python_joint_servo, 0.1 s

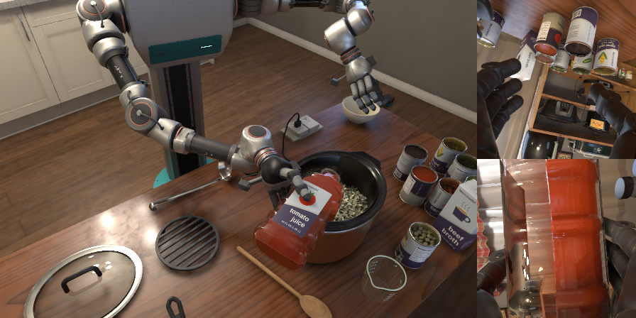R joints 58 -4 -67 48 -42 -48 -84, 867 23 267, 100 -1 -2, -2 3 -100, 82, tips 0 -50 145, 23 49 146, 0 49 146, -23 49 146. L joints 79 79 -74 117 -132 72 168, 585 468 258, 69 27 -67, -51 84 -18, 75, tips 0 47 145, 23 -45 146, 0 -46 146, -23 -46 146. Torso joints 677. Base. Camera 1215 -285 825, -67 30 -68, 40 92 1
right.servo_j([1.017, -0.075, -1.163, 0.842, -0.739, -0.838, -1.463])
right.gripper.move(0.082)
right.move_thumb(0.000, -0.050, 0.145)
right.move_index(0.023, 0.049, 0.146)
right.move_middle(0.000, 0.049, 0.146)
right.move_ring(-0.023, 0.049, 0.146)
left.servo_j([1.383, 1.383, -1.291, 2.047, -2.298, 1.256, 2.937])
left.gripper.move(0.075)
left.move_thumb(0.000, 0.047, 0.145)
left.move_index(0.023, -0.045, 0.146)
left.move_middle(0.000, -0.046, 0.146)
left.move_ring(-0.023, -0.046, 0.146)
torso.move(0.677)
base.move(0.000, 0.000, 0.000)

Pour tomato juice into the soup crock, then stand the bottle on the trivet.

right.servo_j([1.008, -0.082, -1.125, 0.878, -0.683, -0.849, -1.485])
right.gripper.move(0.067)
right.move_thumb(0.000, -0.020, 0.141)
right.move_index(0.023, 0.026, 0.144)
right.move_middle(0.000, 0.026, 0.144)
right.move_ring(-0.023, 0.026, 0.144)
left.servo_j([1.383, 1.386, -1.290, 2.051, -2.298, 1.256, 2.939])
left.move_thumb(0.000, 0.046, 0.145)
left.move_index(0.023, -0.046, 0.146)
